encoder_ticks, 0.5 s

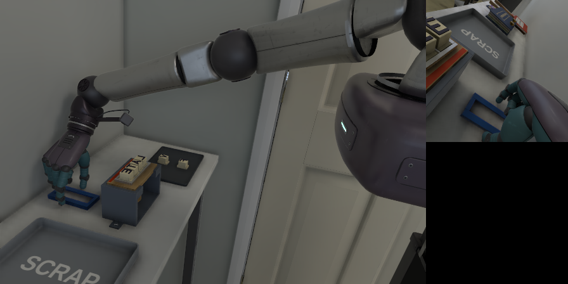R joints 27 111 80 27 -50 72 -105, 659 -26 22, 0 2 -100, -2 100 2, 37, tips 15 11 124, 15 83 126, 7 43 74, -10 40 66, -21 39 59. Torso joints 871. Base. Camera 223 472 465, 22 -88 -42, -95 -29 12
2360,3307,2959,2353,1476,2866,859,37,15,11,124,15,83,126,7,43,74,-10,40,66,-21,39,59,871,0,0,2048

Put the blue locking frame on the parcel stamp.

2345,3315,2961,2325,1481,2869,844,31,15,17,124,15,76,126,7,43,74,-10,41,66,-21,39,59,871,0,0,2048
